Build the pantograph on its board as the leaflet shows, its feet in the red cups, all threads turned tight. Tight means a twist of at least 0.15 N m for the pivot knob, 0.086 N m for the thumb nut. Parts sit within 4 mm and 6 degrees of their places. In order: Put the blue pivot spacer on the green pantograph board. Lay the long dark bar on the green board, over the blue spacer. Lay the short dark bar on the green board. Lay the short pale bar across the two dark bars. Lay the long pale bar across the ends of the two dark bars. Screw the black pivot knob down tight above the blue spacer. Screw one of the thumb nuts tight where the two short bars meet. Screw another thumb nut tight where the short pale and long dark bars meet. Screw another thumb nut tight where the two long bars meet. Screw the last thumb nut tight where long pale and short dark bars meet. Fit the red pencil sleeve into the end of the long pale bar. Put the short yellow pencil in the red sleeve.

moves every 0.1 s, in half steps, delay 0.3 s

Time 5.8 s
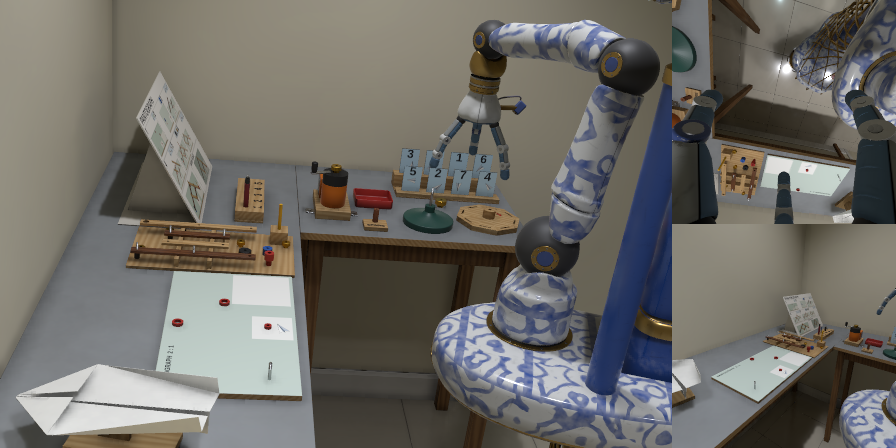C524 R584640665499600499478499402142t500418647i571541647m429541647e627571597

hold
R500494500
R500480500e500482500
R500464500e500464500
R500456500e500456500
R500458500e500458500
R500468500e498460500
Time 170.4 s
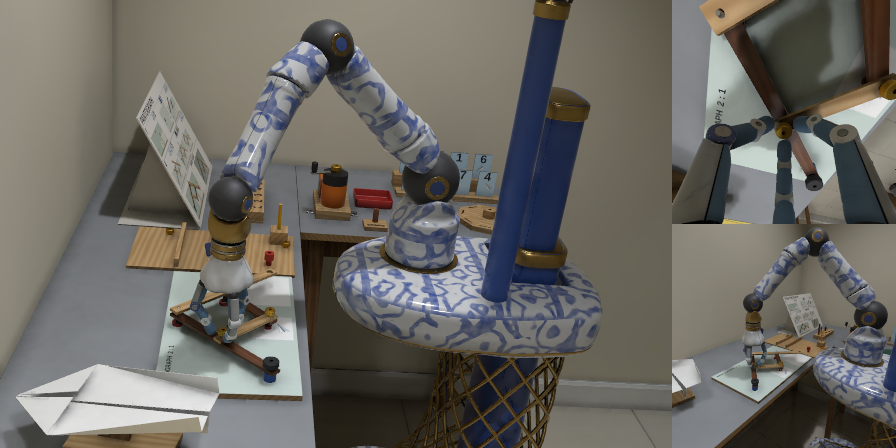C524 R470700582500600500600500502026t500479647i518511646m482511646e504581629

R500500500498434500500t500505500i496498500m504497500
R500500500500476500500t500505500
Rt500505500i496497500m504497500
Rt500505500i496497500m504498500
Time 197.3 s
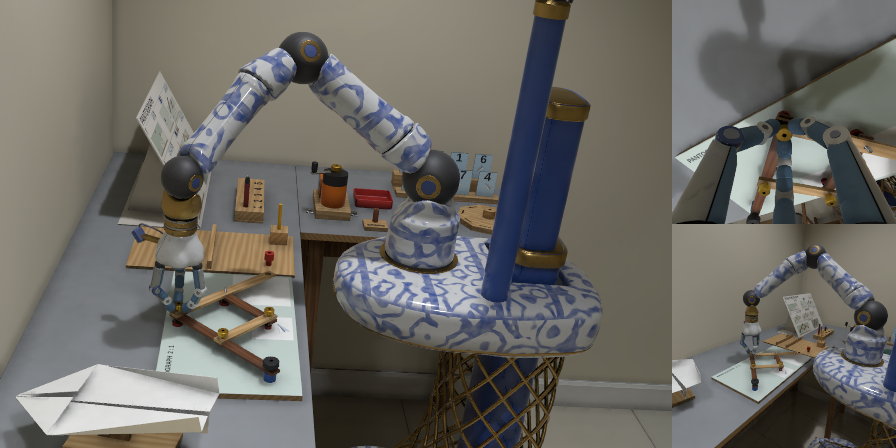C524 R446700601500600501582500558013t500486646i513507646m486509646e494592648

R502502502500606500500t499511495i489494494m513490492
R502502502500610500500t499511495i488494494m514490492
R502502502500610500500t499511495m513490492
R502502502500608500500t499511495
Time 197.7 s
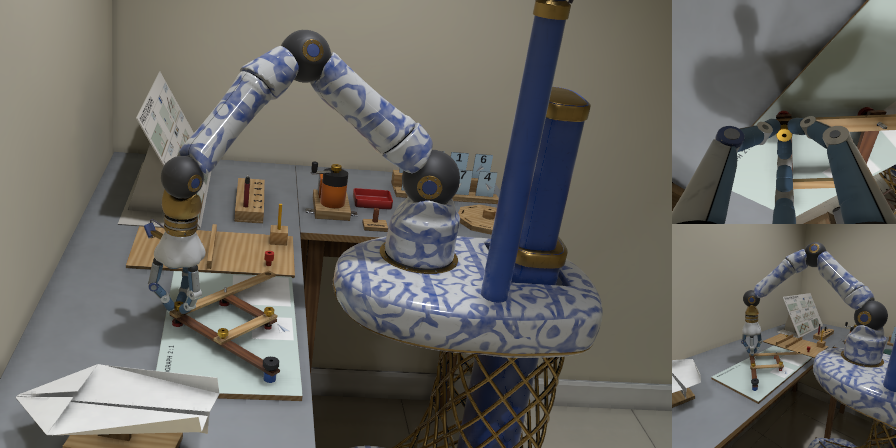C524 R446700602500600500598500519013t500486647i513506646m486509646e495590646

R502502502500608500500
R502502502500610500500
R502502502500610500500
R504502502500608498500
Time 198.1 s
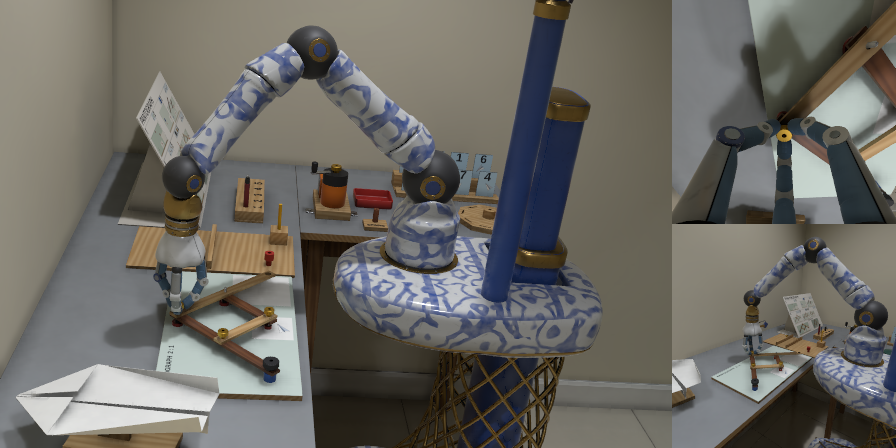C524 R447700602499600500581500441013t500487647i512507646m486509646e497587639

R504502500500608498500
R502502500502610500500
R502502500502610500500
R502502500500608500500
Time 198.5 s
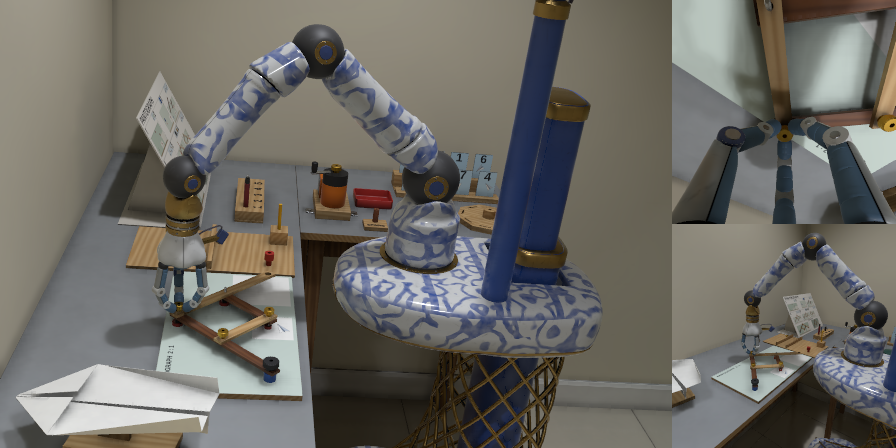C524 R447700602500600500513500401013t500487646i512507646m486509646e500584632

R502502500500608500500
R502502500500610500500
R502502500500608500500
R502502500500608500500
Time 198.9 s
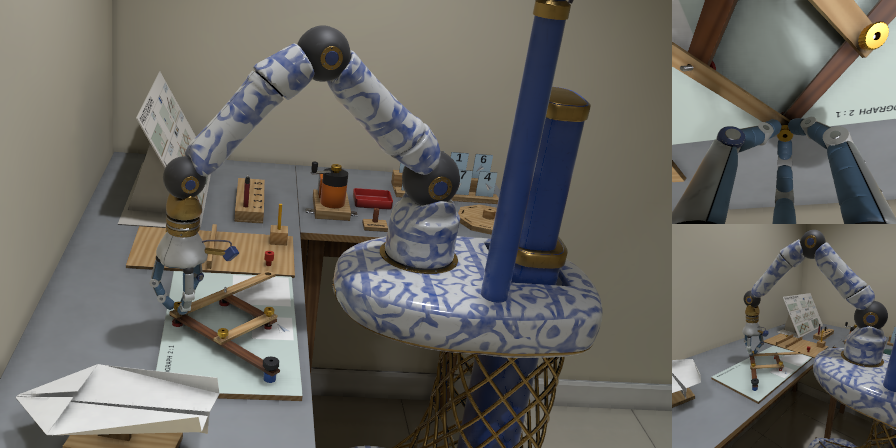C524 R447700602500600500436500423013t500488646i513507646m486509646e502583625

R500502500502610500500
R500502500502610500500
R500502500500608502500
R500502500500608502500
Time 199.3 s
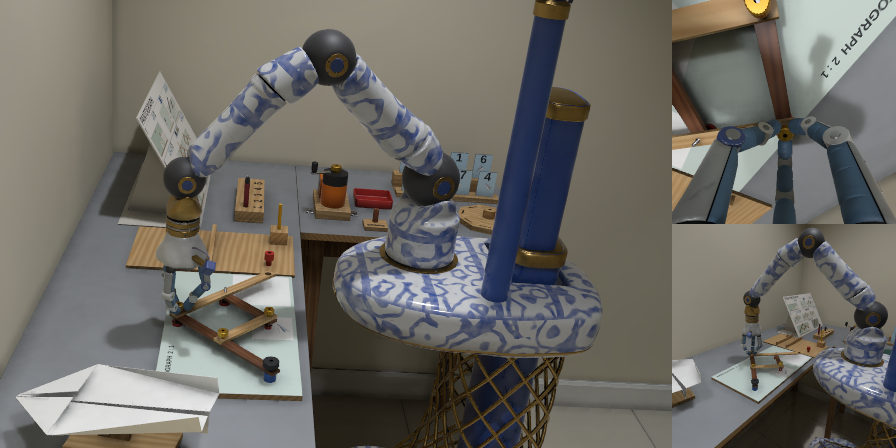C524 R447700601500600500400500494013t500487646i513507646m487509646e505583618

R500502502500608500500
R500502502500610500500
R500502502500610502500
R500502502502608502500
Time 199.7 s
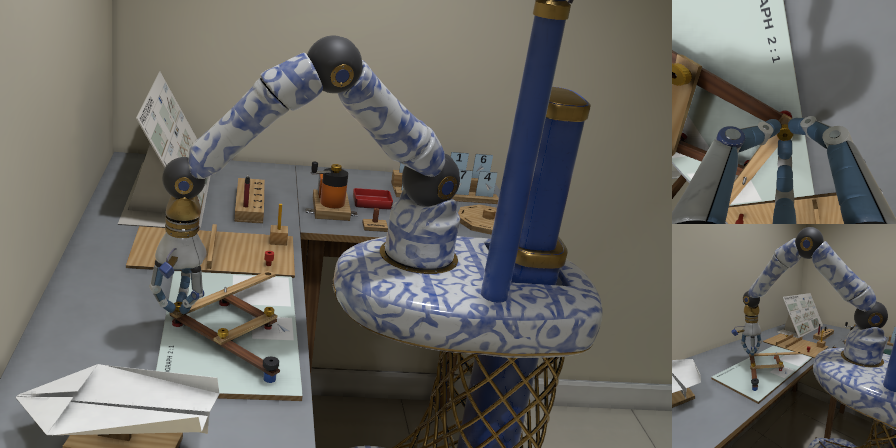C524 R447700601500600500428500569013t500487647i513507646m487509646e507584611

R500502504502608500500
R500502502500608500500
R500502504500610502500
R500502504500608502500
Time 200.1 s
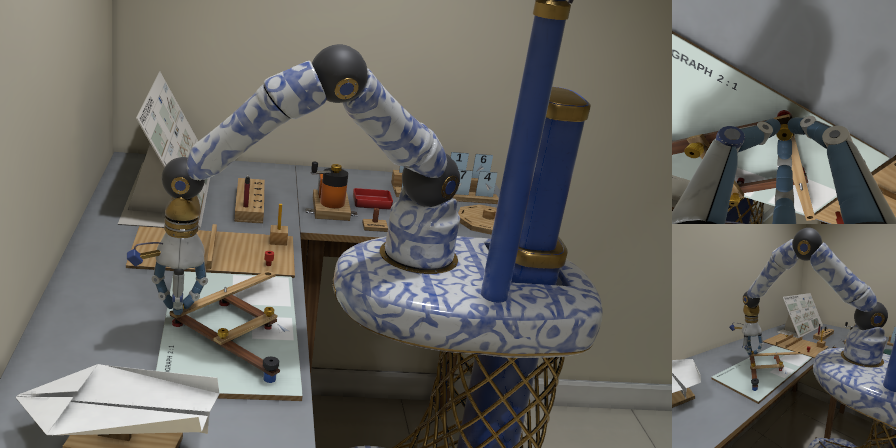C524 R447700601500600501501499600013t500487647i513506646m487509646e509586604

R500500504500608500500
R500502504500610500500e511524461
R500502504500610500500
R502500504502600500500
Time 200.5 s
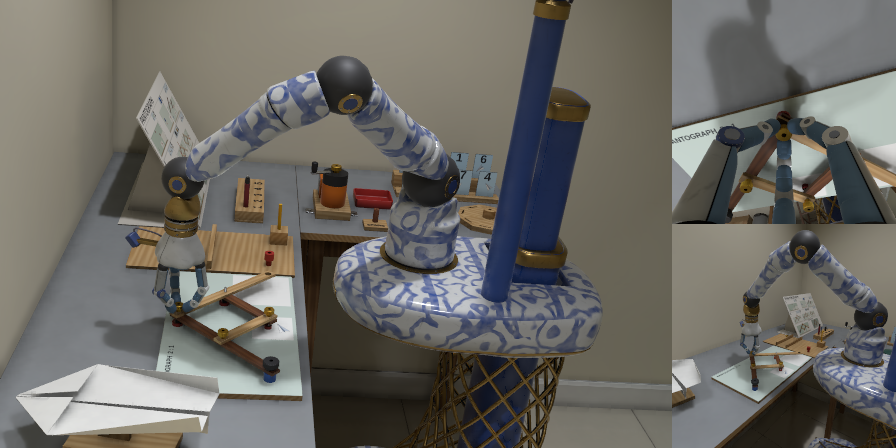C524 R446700601500600500573500568013t500486647i512506646m486508646e511589597

R500502504502564500500t499512494
R500502502
R500500502
Rt499511494
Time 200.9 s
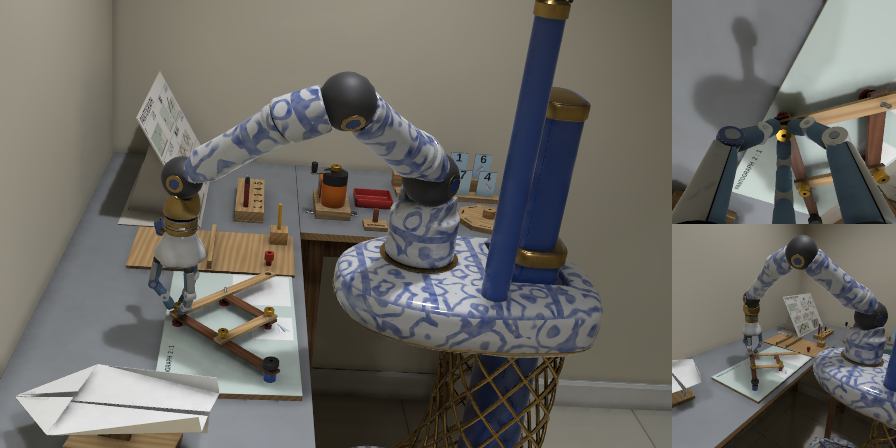C524 R447700602500600500600500499013t500486647i512507646m485508646e514594590

Rt499508496i492495495m511493495
Rt500503499i497498499m504498499
Rt500499500i501500500m499500500
Rt500499500i501500500m499500499
Rt500498500i502501500m499500499
R500502500500500500500t500498500i502501500m499501500
Rt500494500i505503500m496502500
Rm496503500
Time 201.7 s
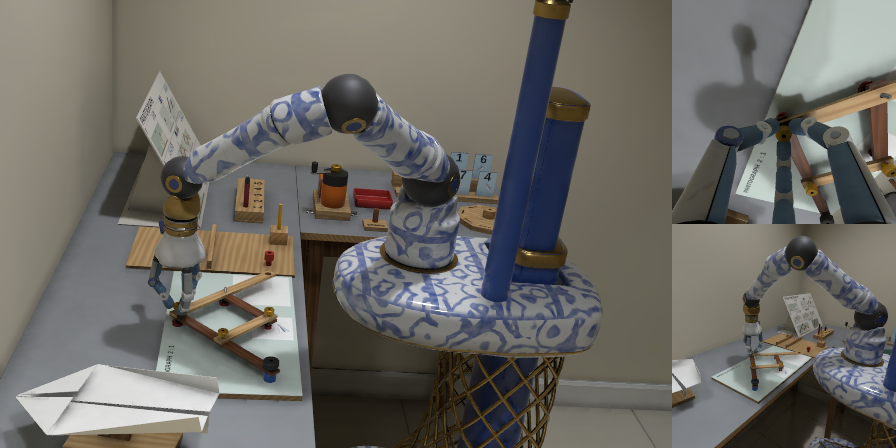C524 R446700602500600501600500495017t500485647i513508646m483509647e514595589

Ri504502500m498502500
Rm501500500
R500498500500492500500m502499500
R502498500500452500500
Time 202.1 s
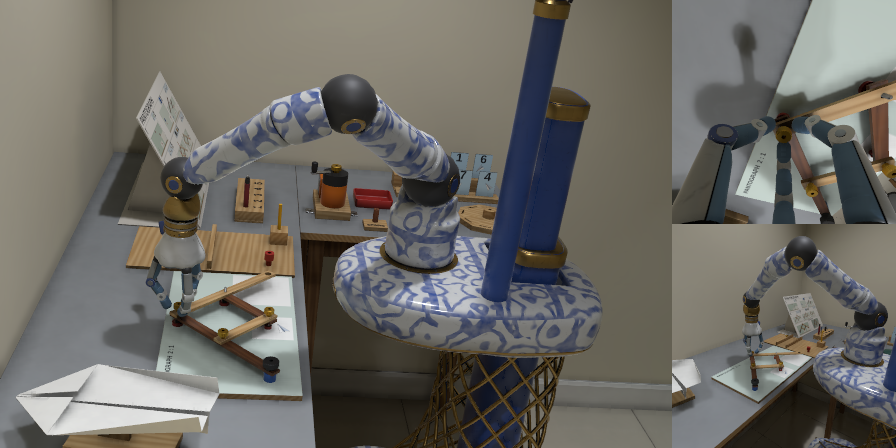C524 R446701602500600501600500495027t500479647i517510646m480512646e514595589

R502498498500408500500
R502496498500388498500
R502496498500384498500
R502498498500384498500
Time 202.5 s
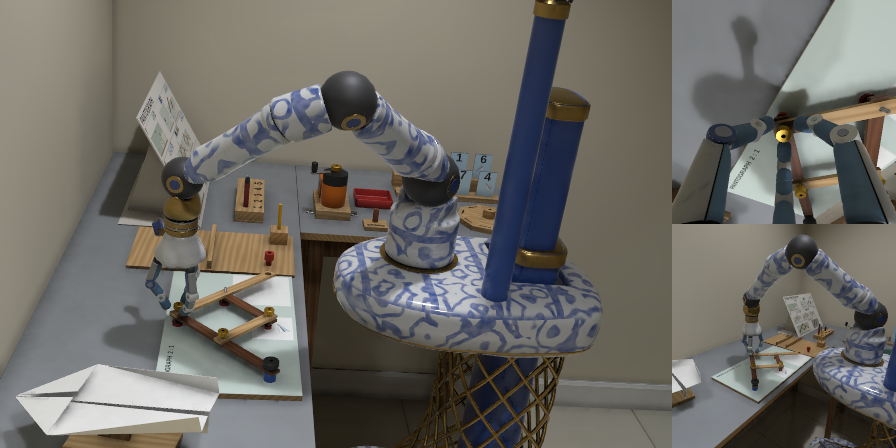C524 R447700602500600501598500519027t500479647i518511646m481511647e514594590

R500500500500384498500
R500500500500384498500
R500498500498386498500
R500498500498384498500
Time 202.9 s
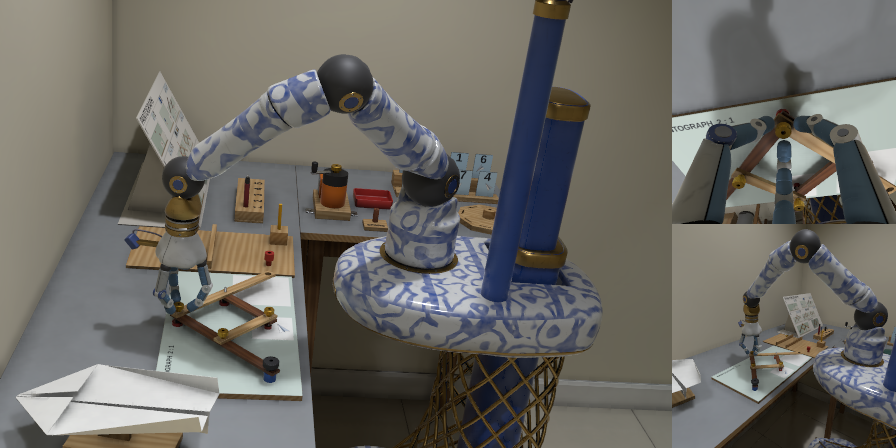C524 R447700601500600501549499587027t500479647i519511646m481511646e512589598

R500500500500384500500
R500500500500384500500
R500500500500386498500
R500500502500386498500
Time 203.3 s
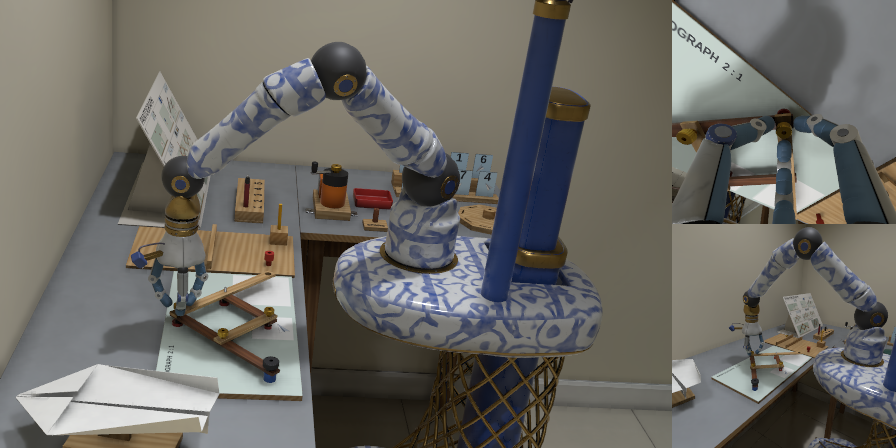C524 R447700601500600500465500594027t500479647i519511646m481511646e509586606

R500500500500384498500
R500500500498384498500
R500500500498386498500
R500498500500384500500
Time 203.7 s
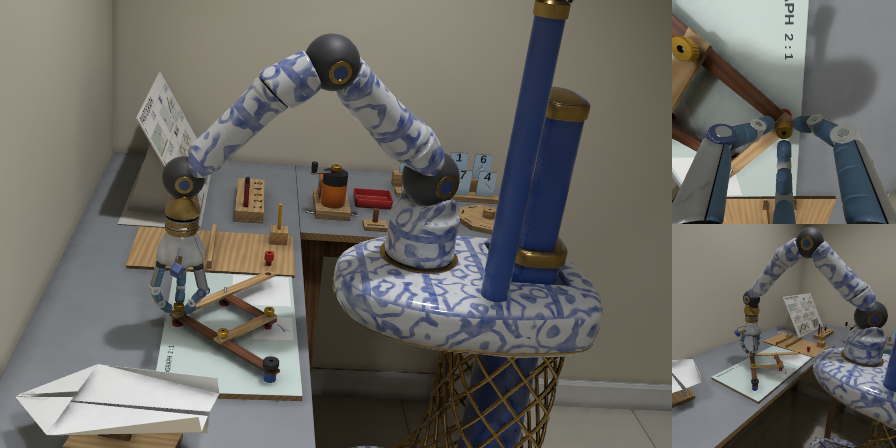C524 R447700601500600501406499534027t500479647i519511646m481511646e506584613

R500498500500384500500e492498528
R500500500500386498500
R500500500500386498500
R500500500498384500500
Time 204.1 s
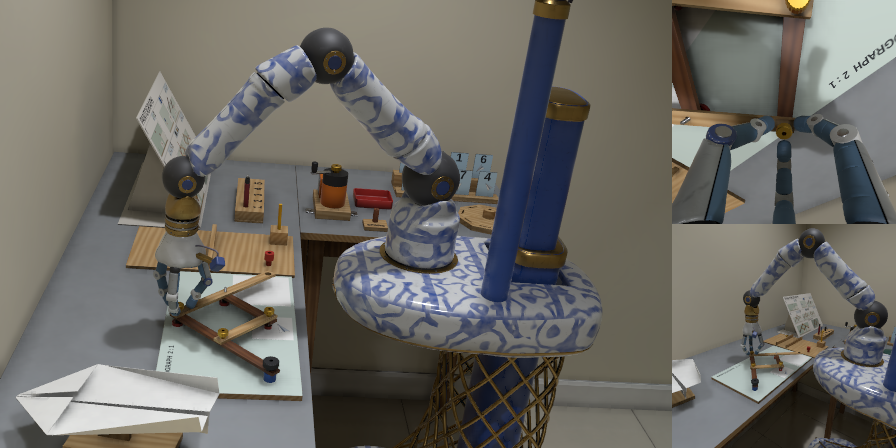C524 R447700601499600500414500450027t500479647i519511646m481511646e504583621

R502500500498384500500
R500500500500384500500
R500500500500386500500
R500500500500384500500
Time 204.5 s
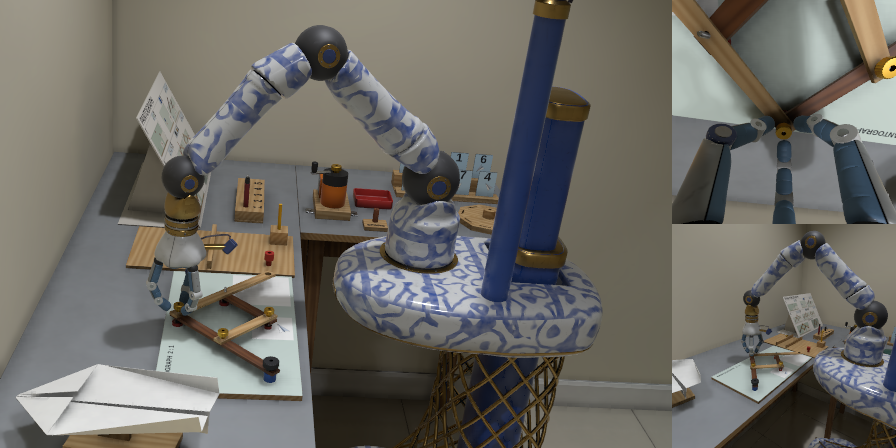C524 R447700601500600500482500402027t500479647i519511646m481511646e501584628

R500500500500384500500
R500500500500386500500
R500500502500384500500
R500498500498386500500
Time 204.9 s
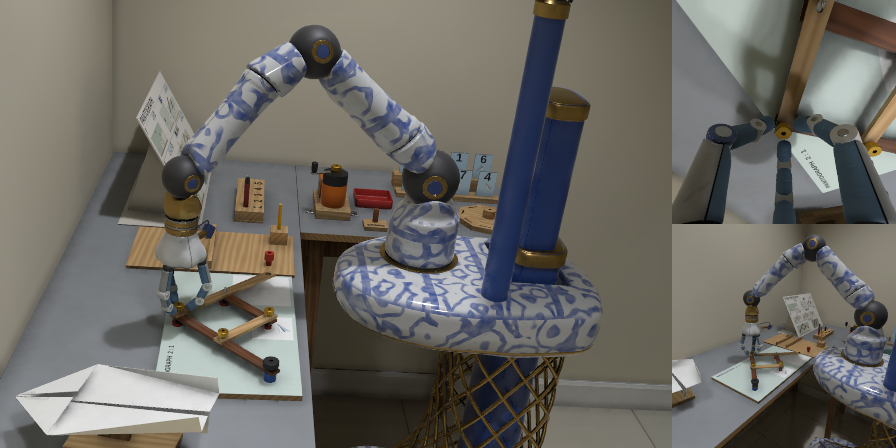C524 R447700601500600500564500423027t500479647i519511646m481511646e499585635

R502500500498384500500
R500500500500384500500
R500500500500392502500t500503500i498499500m502499500
R500498500498432502500t500506500i496498500m504497500
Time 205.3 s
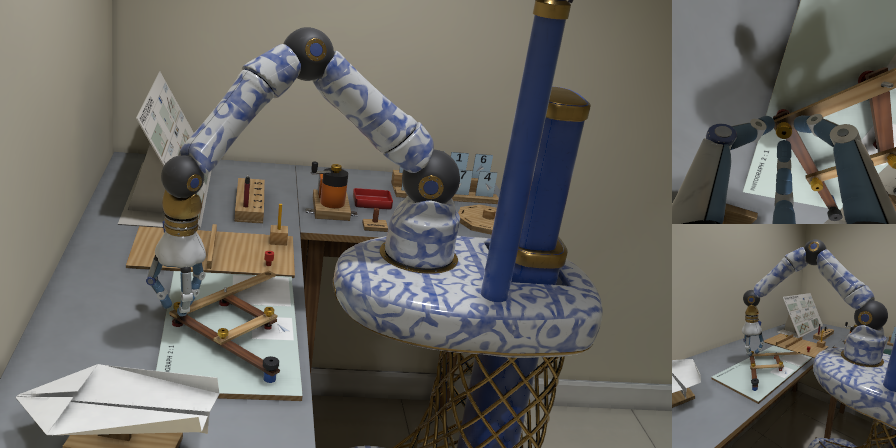C524 R447700601500600500600500499027t500479647i519511646m481511646e496588643

R502500500500476500500
Rt500506500i496497500m504497500
R500500500t500501500i496497500m504498500
Ri500499500m504498500
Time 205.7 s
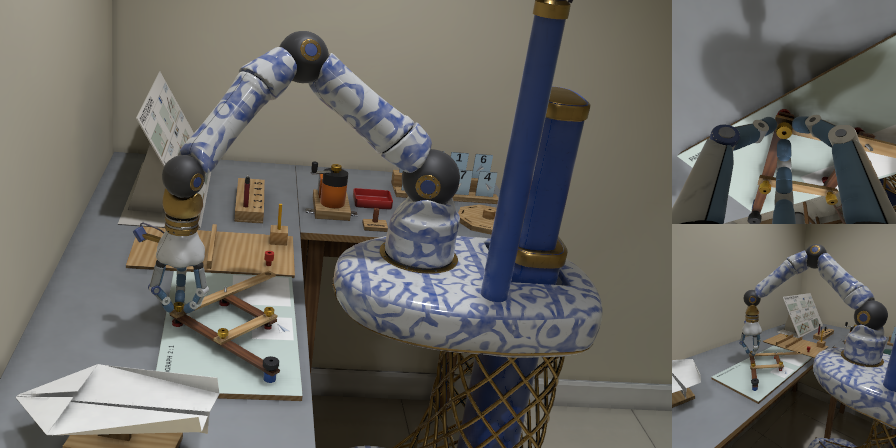C524 R447700601500600500582501558021t500483647i516510647m484509647e494591649

Rt500503498i499499499m501500499
Rt500508497i494496497m506497497
Rt500511495i489494494m510495494
Rt500510496
R502500500500504500500
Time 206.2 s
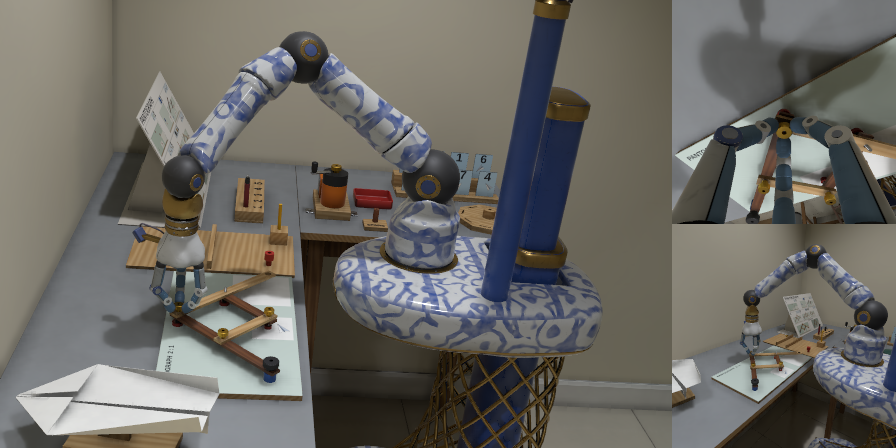C524 R447700601500600500581500558016t500484647i515508647m486508647e494591649

R502500500500528500500i491494495m509495495
R500500500500556500500i490494495m509494495
R500502500500582500500t500510496m509493495
R502500500500602500500t500511495i487494494m511492494
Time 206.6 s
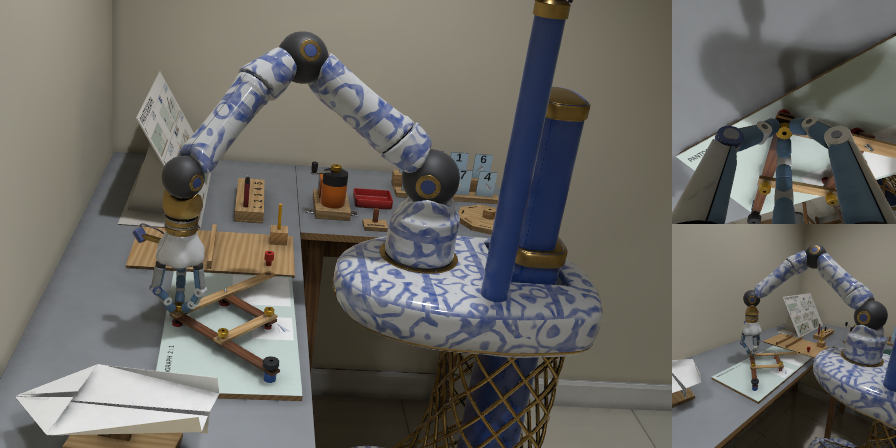C524 R447700601500600500584500555014t500485647i513508646m488507646e494591649

R502500500500610498500t500512494i486493493m512492493
R502502500500612498500
R502500500500612500500
R502500500500612500500m512492493
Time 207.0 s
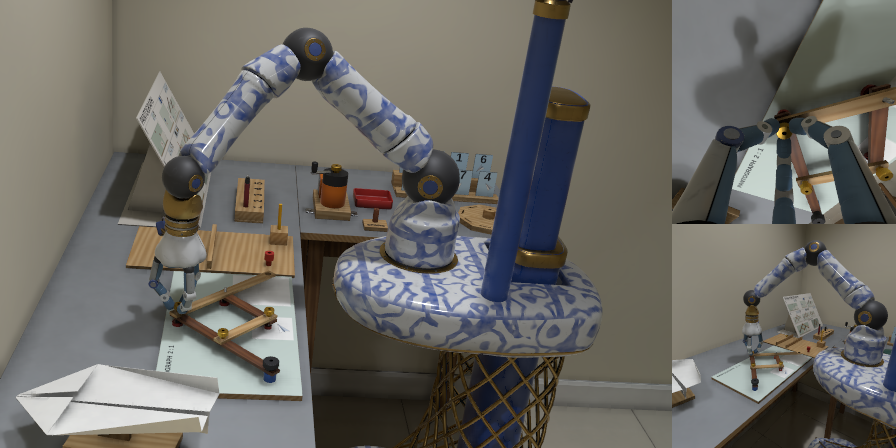C524 R447700601500600500600500493013t500486647i513507646m488507646e495589644

R502500500500612498500
R502502500500612498500
R502502500500612500500
R502500500500612500500
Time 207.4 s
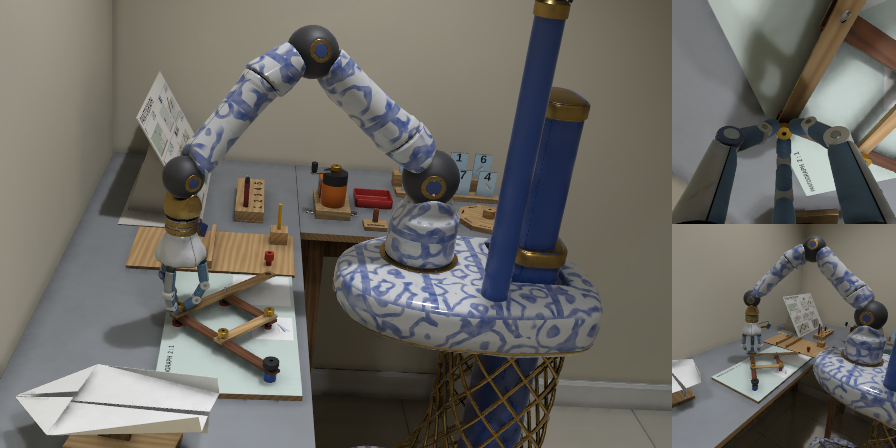C524 R447700601500600500561500421013t500486647i513507646m487507646e498586637

R502500500500610500500
R502502500500612500500
R500500500500612498500
R500500500500610498500
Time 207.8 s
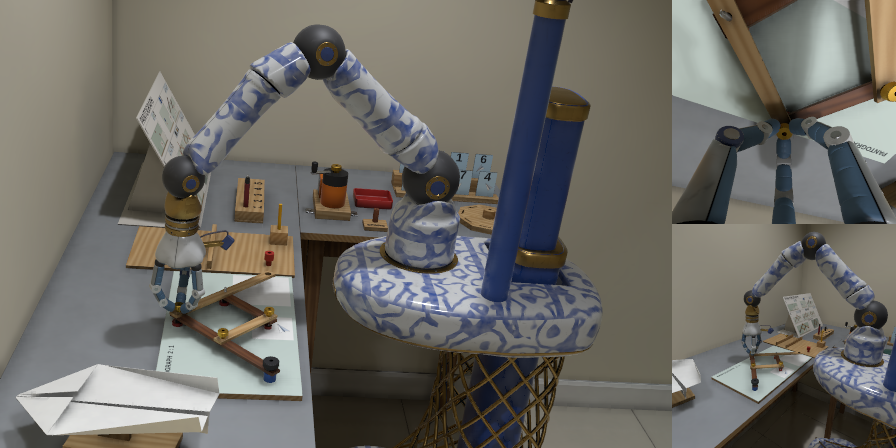C524 R447700601500600499482499402013t500486647i513508646m487507646e500584630

R500502500500612500500e515500459
R500500500502612500500
R500500500502612500500
R500502500500612500500
